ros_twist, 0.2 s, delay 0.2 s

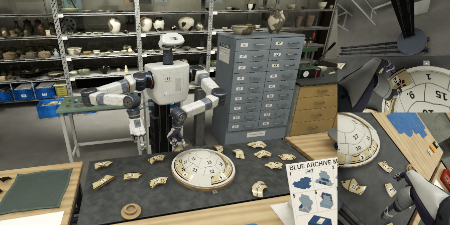R 449 -371 206, -34 0 -94, 94 0 -34, 96, tips 15 -12 123, 23 106 124, 6 106 125, -10 40 66, -21 39 60. L 439 -116 94, 39 18 -90, 85 31 43, 46, tips 15 -15 124, 24 -77 125, 6 -76 125, -10 -43 56, -22 -42 51. Base. Camera 1514 -698 849, -83 39 -40, 44 90 -2

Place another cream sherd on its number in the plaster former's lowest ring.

right_twist: {linear: {x: 0.000, y: 0.000, z: 0.000}, angular: {x: 0.00, y: 0.00, z: 0.00}}
right_gripper: {position: 0.096}
right_thumb: {thumb_x: 0.000, thumb_y: 0.000, thumb_z: 0.000}
right_index: {index_x: 0.000, index_y: 0.000, index_z: 0.000}
right_middle: {middle_x: 0.000, middle_y: 0.000, middle_z: 0.000}
right_ring: {ring_x: 0.000, ring_y: 0.000, ring_z: 0.000}
right_little: {little_x: 0.000, little_y: 0.000, little_z: 0.000}
left_twist: {linear: {x: 0.000, y: 0.000, z: 0.000}, angular: {x: 0.00, y: 0.00, z: 0.00}}
left_gripper: {position: 0.032}
left_thumb: {thumb_x: 0.000, thumb_y: 0.000, thumb_z: 0.000}
left_index: {index_x: 0.000, index_y: 0.000, index_z: 0.000}
left_middle: {middle_x: 0.000, middle_y: 0.000, middle_z: 0.000}
left_ring: {ring_x: 0.000, ring_y: 0.000, ring_z: 0.000}
left_little: {little_x: 0.000, little_y: 0.000, little_z: 0.000}
cmd_vel: {linear: {x: 0.000, y: 0.000}, angular: {z: 0.00}}
